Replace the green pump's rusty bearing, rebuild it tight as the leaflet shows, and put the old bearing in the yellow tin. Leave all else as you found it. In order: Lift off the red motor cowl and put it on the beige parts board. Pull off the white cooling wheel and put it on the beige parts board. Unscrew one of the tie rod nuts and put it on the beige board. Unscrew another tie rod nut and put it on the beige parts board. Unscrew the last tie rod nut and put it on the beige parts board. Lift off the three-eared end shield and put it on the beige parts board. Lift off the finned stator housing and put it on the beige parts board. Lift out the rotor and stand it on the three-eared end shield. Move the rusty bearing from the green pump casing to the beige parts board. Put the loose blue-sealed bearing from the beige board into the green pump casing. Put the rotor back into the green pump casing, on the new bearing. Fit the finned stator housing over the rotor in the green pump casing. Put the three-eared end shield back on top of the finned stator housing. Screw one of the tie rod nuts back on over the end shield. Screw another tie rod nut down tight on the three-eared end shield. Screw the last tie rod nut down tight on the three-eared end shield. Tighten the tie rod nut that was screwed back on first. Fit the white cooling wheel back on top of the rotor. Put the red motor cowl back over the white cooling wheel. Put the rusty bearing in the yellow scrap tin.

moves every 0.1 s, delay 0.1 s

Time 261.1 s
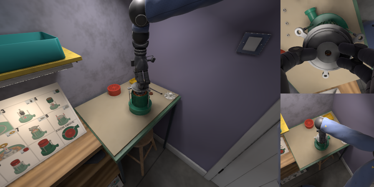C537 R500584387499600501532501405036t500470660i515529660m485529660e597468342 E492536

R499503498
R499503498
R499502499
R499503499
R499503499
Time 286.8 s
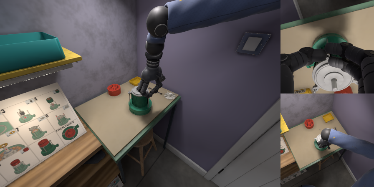C537 R513592373497600503409499458000t500488659i515505657m485513662e617479342 E492536

R496500498498547502500i500499500m500489494e501508505
R496500499498548502500e500508505
R496500499498548501500e500508506
R496500500498548501500e500508506
R497500500499538501500e501507504
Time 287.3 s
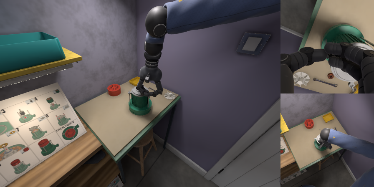C537 R512592373496600503410496544000t500489659i515504657m485513662e617482344 E492536

R498500500500519501500
hold
hold
Rt500504498m500492496
R500499499500496500500t500501499m500497499
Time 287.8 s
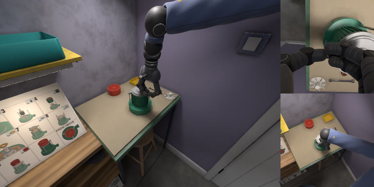C537 R511591374496600504425495565000t500489659i515504657m485513662e617483345 E492536

R501499499501479499500t500499500i500501500m500501500
R502499498501461498500t500498500i500502500m500502500e502496497
R502498498502452498500t500496500i500504500m500504500
R502498498502451498500t500494500i500509501m500506500e503495495
R502499498502452498500i500509502m500503499
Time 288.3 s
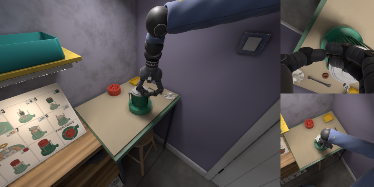C537 R512592373496600504401496514003t500486659i515507657m485516662e617482343 E492536

R502499499502453498500i500508502e502496496
R502499500501453498500m500499499
R502498501501453498500i500503501m500499499e502496496
R501499501502453499500
R501498501502454499500e501496496
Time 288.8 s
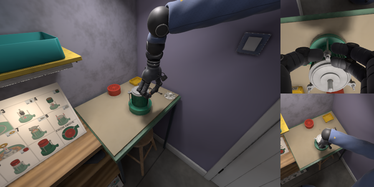C537 R514592374496600503427499432012t500482658i515516660m485517661e618479341 E492536

R501498502502454498500
R500498502502454498500e498495497
R499499502502454498500
R499499502502453498500e498495498
R498498502502453499500
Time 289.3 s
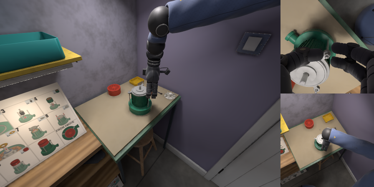C537 R514591375497600503504503400013t500482659i515516660m485517660e617476339 E492536

R497498502502453499500e498495497
R498499502502452498500
R497499501502452498500e495494498
R496498501502452499500
R496498500502452498500e495493497
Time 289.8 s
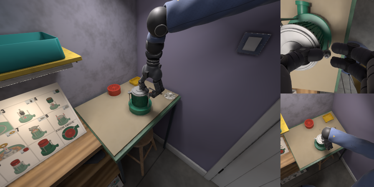C537 R513592377496600503581505441013t500482659i515516660m485517660e614472338 E492536

R496499499502451498500e494493497
R495498499502451498500e495493497
R496499499502452499500e496494497
R496499498502452499500e496493497
R497499497502451498500e495494497
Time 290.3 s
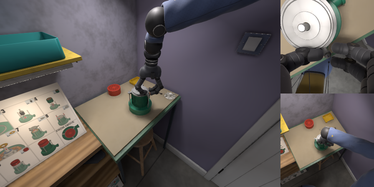C537 R511592377496600503596503528013t500482659i515516660m485517660e610468336 E492536

R497499497502451498500
R497500496501452498500e496495497
R497499496502452498500e495492496
R498499496502453499500e496492495
R498498497501468499500e499496497
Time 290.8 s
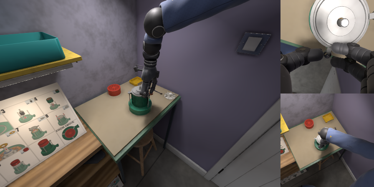C537 R510592376497600504537498593013t500482659i515516660m485517660e607463333 E492536

R499499498500487500500
hold
hold
R499498499500502500500t500503500i500498500m500497500
R499498499500503500500t500505500i500495500m500495500
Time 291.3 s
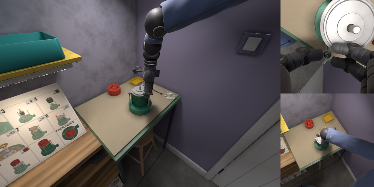C537 R510592375496600503518498598012t500482659i515516660m485517660e606462333 E492536

R499499499500501499500t500505500m500495500
R499499499501499499500t500504500i500495500m500495500
R499499499501500500500t500504500i500495500m500495500
R499498499500505501500t500499500i500495500m500499499
R500499500499522501500t500500499i500500499m500498498
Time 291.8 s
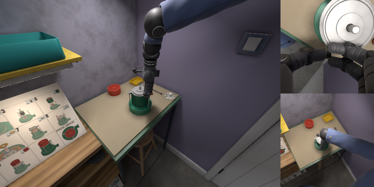C537 R510592375496600504520497598001t500487659i515510660m485512662e606462333 E492536

R500499501499539501500t500503497i500499498m500495496e505508505
R501499501499547502500t500506496i500498497m500493496
R501499501499548502500i500497498e508510505
R502499501498548502500t500507496i500497499m500492496
R502499501498548502500e508510506
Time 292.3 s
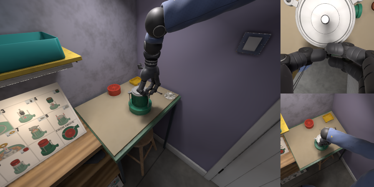C537 R511592377496600504582501558000t500487658i515507657m485513661e609465335 E492536

R502499501498548502500
R503499499498548502500t500507496i500499500e508509504
R503499499499548502500
R503499498499548502500
R503499498498548502500e509510503
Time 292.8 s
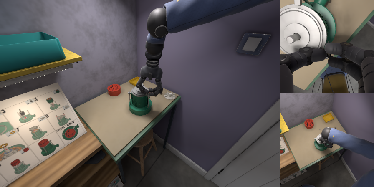C537 R513592377495600505596506472000t500487659i515505657m485512660e613470337 E492536

R502499497498548502500
R502499497498548502500e508508502
R502499496498548503500
R501499496498549503500e508509503
R501499496498548502500e506508503
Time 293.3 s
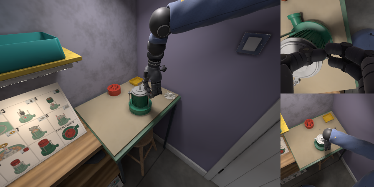C537 R514592376494600505537507407000t500487659i515505657m485512661e617475338 E492536

R500499495497548502500e505508503
R499499495497547503500e506509503
R499499495498546503500e505508503
R499499495498546502500e504508504
R498499496497546502500t500507496i500499500m500491496e503508504
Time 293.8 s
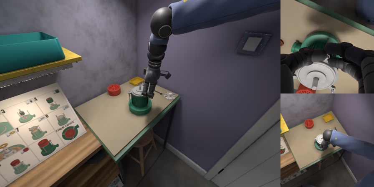C537 R514592374494600506451502413000t500488659i515505657m485513661e619478339 E492536

R497499496497546503500e503508504
R497499497498546503500e503508504
R497499497498547503500
R496499498497547503500e502508504
R496499499497547503500t500507496m500489495e500506504
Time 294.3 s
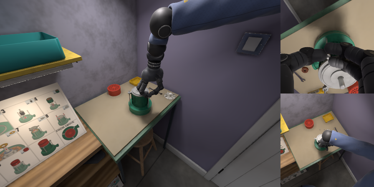C537 R513592373494600506402495481000t500489659i515504657m485513662e620481341 E492536

R496499499497548503500e500507505
R496499500497548503500e501508505
R496499501497546503500e501507504
R497499500498530502500
R499500500500512501500
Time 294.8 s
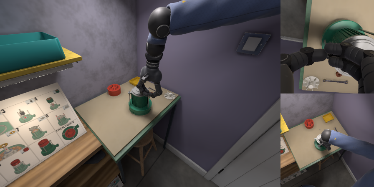C537 R511592373493600506421491561000t500489659i515504657m485513662e620483343 E492536

hold
hold
R499499500t500505497m500491495
R499498499500496499500t500502499m500496498
R500498499501479498500t500499500i500501500m500501500
R502498498502461498500t500498500i500502500m500502500e504498496
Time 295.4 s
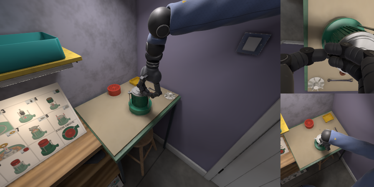C537 R511592373494600506423491564000t500489659i515504657m485513662e619484343 E492536

R503498498503453498500t500496500i500504500m500504500
R502498498504452497500t500494500i500509501m500506500e503497496
R502499499504452497500i500509502m500503499
R502498499503452497500i500508502e503496495
R502499500503453497500m500499499
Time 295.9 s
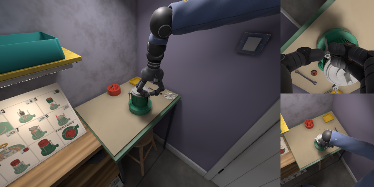C537 R513592373493600507401494487009t500483659i515512658m485518662e621482341 E492536

R501498500503454497500i500503501m500499499e500496497
R502499501503454497500
R501498502504454497500i500501501e500496497
R501499502504454497500
R500498502503454497500e498495497
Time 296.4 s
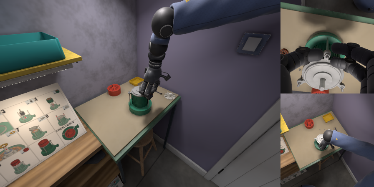C537 R514592374493600506446501416012t500482659i515516660m485517661e621479339 E492536

R499499502503453497500
R499498502504453497500
R499498502504454497500e498495497
R498498502503453497500
R497498501503452497500e496494497
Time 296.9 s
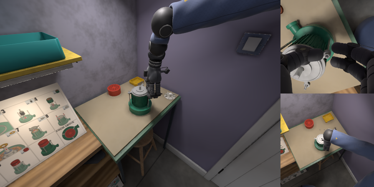C537 R514592376493600506530508405013t500482659i515517660m485517660e619476338 E492536

R497499501504452497500
R496498501504452497500
R496498500503452497500e495494498
R496499500503452497500e494492497
R496498499504451497500e495493497
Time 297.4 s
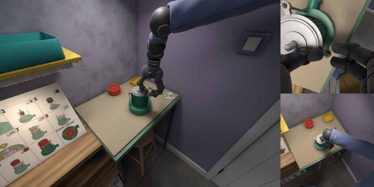C537 R513591377493600506593508465013t500482659i515517660m485517660e616472336 E492536

R495498498504451497500e496494498
R496499498503452497500e495494497
R496499498503452497500e496495497
R496500497503452497500e497495497
R497500496503452497500e496495498
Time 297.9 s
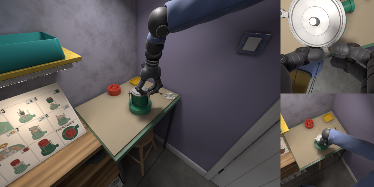C537 R511591377493600506585502553013t500482659i515517660m485517660e612467334 E492536

R498500496503452497500e497495497
R498499496503453497500e498494496
R499499496502468498500e499497497
R499499498501487499500
R499499499
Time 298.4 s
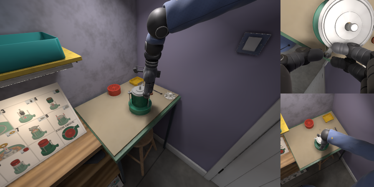C537 R510592375494600506520495598013t500482659i515517660m485517660e610463332 E492536

hold
Rt500503500i500497500m500497500
R499498499500501500500t500505500i500495500m500494500
R499498499500503501500t500505500i500495500
R499499499500502501500t500504500i500495500m500494500
R499499498500499500500t500504500i500495500m500494500
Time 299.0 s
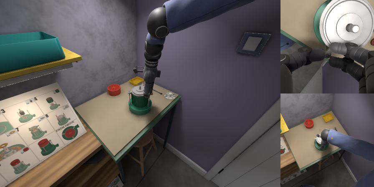C537 R510592375493600506520495598004t500486659i515513660m485513661e610463332 E492536

R499499498t500499500i500495500m500499499
R499499499500502500500t500501498i500499499m500497497
R500499500499518501500t500503497i500499498m500494496
R500499501498536502500t500506496i500498497m500492496e505507505
R501499501497546503500
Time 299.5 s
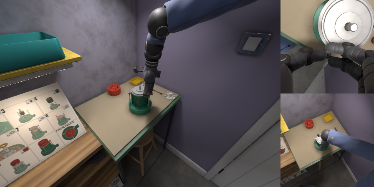C537 R510592376493600506530496595001t500487658i515508659m485512661e611464333 E492536

R501499501497548503500t500507496i500497499e508510505
R502499501497548503500m500491496
R502499501497548503500e508510505
R502499500497548503500t500507496i500499500
R502499500497549504500e509510503
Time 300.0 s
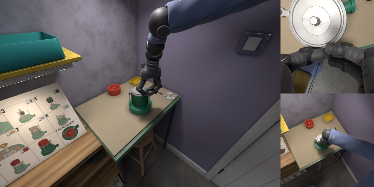C537 R511592377493600506592504538000t500487659i515505657m485512661e614469335 E492536

R503500499497548504500
R503500498497548503500
R502500498497548503500e508509503
R502500498497548504500
R502500497497548504500e508508502
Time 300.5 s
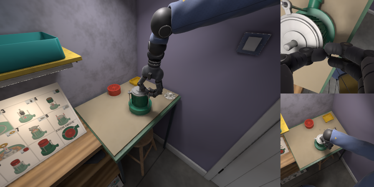C537 R513592377492599507586510450000t500487659i515504657m485512661e618473336 E492536

R502500497496548504500
R501500496496548504500
R501500496496548504500e506508502
R501500496496548503500e504505502
R500499495496547503500e504507503
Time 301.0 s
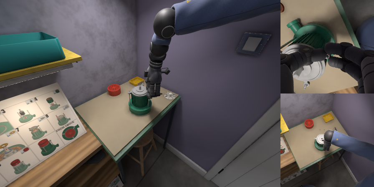C537 R514592376491599508514509401000t500487659i515504657m485512661e621477337 E492536

R499499495496546504500e506508502
R499499496497546504500e504508503
R498499496496546504500e503507503
R498499496496546504500e503507503
R497499496496546504500t500508496i500499500m500489495e502507504
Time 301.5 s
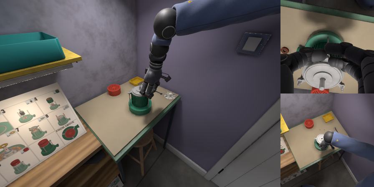C537 R514592374491599508433500426000t500488659i515504657m485513662e623480339 E492536

R497499497496545504500e502508504
R496499497496546504500
R496499498496547504500e501508505
R496500499496548504500e501506504
R495500499496548505500e501507504
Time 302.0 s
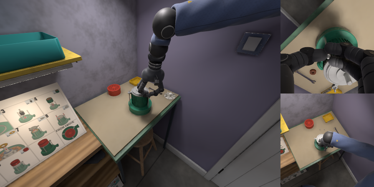C537 R513592373491599509401490503000t500489659i515504657m485513663e623483341 E492536

R496499500496547505500e502508504
R497500500497534504500e502508504
R498500500
R499500500499503500500t500506496m500488493
hold
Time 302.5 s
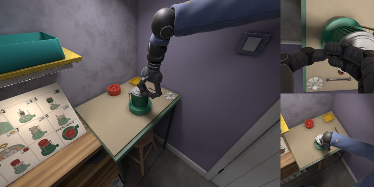C537 R511592374490599510425486564000t500489659i515504657m485513663e623485342 E492536

hold
R499499499m500489494
R499498499501496500500t500503499m500495498
R500498499502479498500t500499500i500501500m500501500
R501498498504461497500t500498500i500502500m500502500e504497495
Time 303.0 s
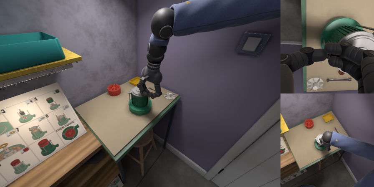C537 R511592373490599509424487563000t500489659i515504657m485513663e622485342 E492536

R502498498505454496500t500497500i500504500m500504500
R503498498505453496500t500496500i500506501m500505500
R503498499504453495500t500495500i500509502m500504499e503497496
R502499500504454495500i500508502m500502498
R501498500505454496500i500506501m500500498e502496496
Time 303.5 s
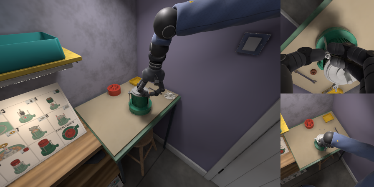C537 R513592373490599509401491488007t500484659i515510658m485517662e623483340 E492536

R502499500505454496500
R502499501505454496500m500499499e502497496
R501499501505454496500i500501501
R500498502505454495500
R500498502505454495500e499496498
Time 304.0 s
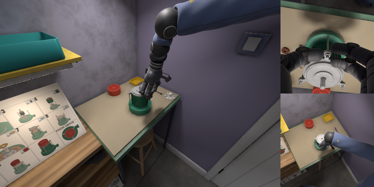C537 R514592374490599509445502417012t500482659i515516659m485517660e624480338 E492536

R500499502504454495500
R499498501504454496500e499496497
R498498502505454496500
R498498502505453496500e498495497
R497499502505452496500
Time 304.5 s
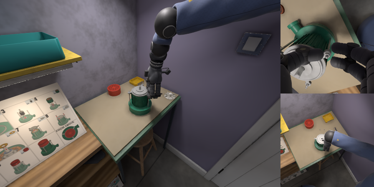C537 R514592376490599509528511405012t500482659i515516660m485517660e622477337 E492536

R496498501505452496500
R497498501505452495500e496494498
R497498501505452495500
R496498500505452496500e496494497
R495498499505452496500e496494497
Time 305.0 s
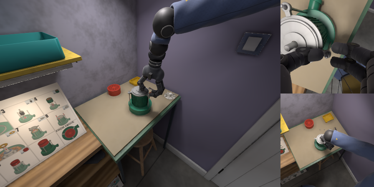C537 R513591377491599509593512464012t500482659i515516660m485517660e619473336 E492536

R496498498505452496500e496494498
R496498498505452496500e496495498
R496499497505452496500e496495498
R496500496505452495500e496496498
R497501496505452495500e496495498
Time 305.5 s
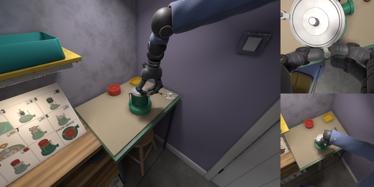C537 R511592377490599509586504551012t500482659i515516660m485517660e616469334 E492536

R497501496504452496500e497495497
R498499496504453496500e498495496
R499498497503466497500e500497497
R499498498502485499500
hold
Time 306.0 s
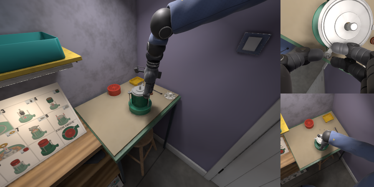C537 R510592375490599509521493598012t500482659i515516660m485517660e613465332 E492536

hold
R499499499500502500500t500505500i500495500m500495500
R499499499500503500500
R499499499500501499500t500505500i500495500m500495500
R499499498500499499500t500504500i500495500m500495500
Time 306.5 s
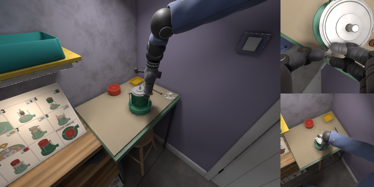C537 R510592375490599509520493598006t500485659i515513660m485514660e614465332 E492536

R499499498500500500500t500504500i500495500m500495500
R500499499499505501500t500500499i500499499m500498499
R500499500498521502500t500502497i500499498m500496497
R500499502497538504500t500505495i500497497m500493495e506509505
R500499502496547505500
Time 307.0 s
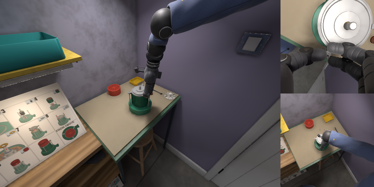C537 R510592376490599509533495594001t500487659i515509659m485513661e614466333 E492536

R501498501496548505500t500507497i500496499m500492496e507510504
R502499501495548504500t500507496
R502499501495548504500e507509504
R503499500495548505500t500507496m500491496
R503499500496548505500e508509503
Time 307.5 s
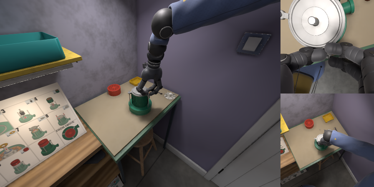C537 R511592377490599509594506534000t500488659i515504658m485513661e617471335 E492536

R503499499496548504500
R502500498495548504500e506509503
R502500498495548504500
R502500497495548504500e507509503
R502500497495547504500
